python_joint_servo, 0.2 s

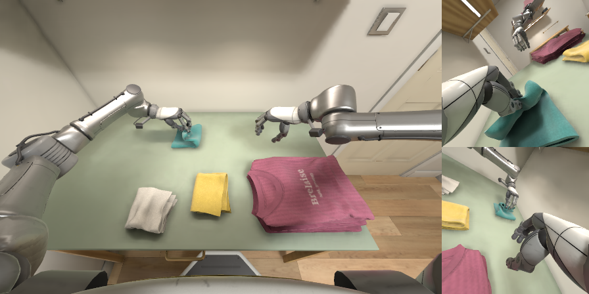R joints 74 82 -85 135 60 -27 31, 547 -174 918, 10 14 -98, 56 81 17, 45, tips 14 20 134, 24 82 135, 6 82 135, -11 83 132. L joints 52 48 -44 73 132 -65 -76, 685 165 824, 1 -51 -86, -2 86 -51, 1, tips 17 -40 135, 26 -57 137, 5 -59 136, -11 -52 131. Torso joints 633. Base. Head 0 49. Camera 134 0 1328, 66 0 -76, 0 -100 0
right.servo_j([1.286, 1.427, -1.492, 2.359, 1.044, -0.478, 0.544])
right.gripper.move(0.045)
right.move_thumb(0.014, 0.020, 0.134)
right.move_index(0.024, 0.082, 0.135)
right.move_middle(0.006, 0.082, 0.135)
right.move_ring(-0.011, 0.083, 0.132)
left.servo_j([0.915, 0.844, -0.773, 1.278, 2.299, -1.133, -1.327])
left.gripper.move(0.001)
left.move_thumb(0.017, -0.040, 0.135)
left.move_index(0.026, -0.057, 0.137)
left.move_middle(0.005, -0.059, 0.136)
left.move_ring(-0.011, -0.052, 0.131)
torso.move(0.633)
base.move(0.000, 0.000, 0.000)
head.move(0.000, 0.851)

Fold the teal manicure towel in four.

right.move_thumb(0.013, 0.020, 0.134)
right.move_index(0.025, 0.082, 0.135)
left.servo_j([0.905, 0.839, -0.761, 1.260, 2.308, -1.146, -1.346])
left.gripper.move(0.000)
left.move_thumb(0.022, -0.077, 0.117)
left.move_index(0.020, -0.034, 0.126)
left.move_middle(0.005, -0.046, 0.129)
head.move(-0.003, 0.851)
